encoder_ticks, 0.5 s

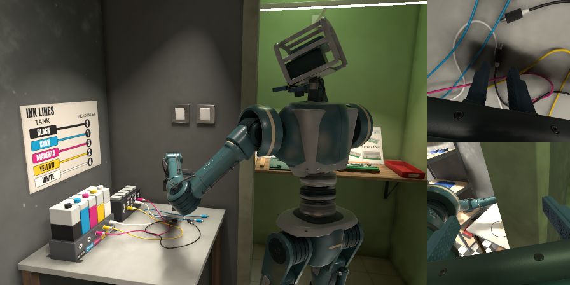R joints 59 36 -4 114 -59 81 -13, 355 -125 564, -2 99 -14, 100 2 0, 110. L joints -4 51 4 111 54 -98 -95, 363 408 78, 7 -3 -100, -94 34 -8, 24. Torso joints 492. Base. Camera -764 760 570, 89 -42 -18, -43 -90 1
2724,2455,1997,3344,1382,2972,1900,110,2007,2633,2091,3311,2660,935,962,24,492,0,0,2048

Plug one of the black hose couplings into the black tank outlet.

2724,2455,1998,3345,1383,2972,1900,110,2088,2594,2048,3075,2771,935,835,24,492,0,0,2048
